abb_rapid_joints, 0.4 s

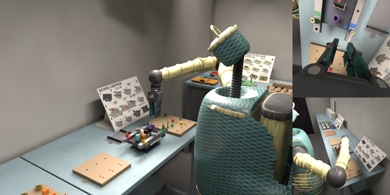R joints 123 57 65 125 -74 -82 -25, 586 -232 127, 0 1 -100, 100 -4 0, 26. Torso joints 577. Base. Camera -265 1153 783, 52 -79 -32, -83 -55 0
MoveAbsJ [122.8,57.4,64.7,125.3,-74.3,-82.5,-24.6], vmax, fine, tool0;
g_MoveTo 25.9;
Set_torso [577.3];
Set_base [0.0,0.0,0.0];

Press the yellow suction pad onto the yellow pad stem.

MoveAbsJ [124.6,70.3,61.8,129.3,-78.3,-86.7,-31.7], vmax, fine, tool0;
Set_base [0.0,0.1,0.0];
